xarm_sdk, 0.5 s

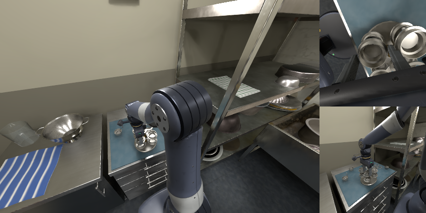R 432 84 128, -1 0 -100, 100 1 -1, 63. Base. Camera 21 121 671, 73 -30 -61, -38 -93 0
arm.set_servo_cartesian([431.7, 84.0, 128.5, -179.4, 0.2, 90.4])
arm.set_gripper_position(484)
base.move(0.0, 0.0, 0.0)

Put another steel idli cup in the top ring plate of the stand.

arm.set_servo_cartesian([452.1, 82.1, 154.0, -179.6, -0.2, 88.9])
base.move(0.2, 0.0, 0.0)
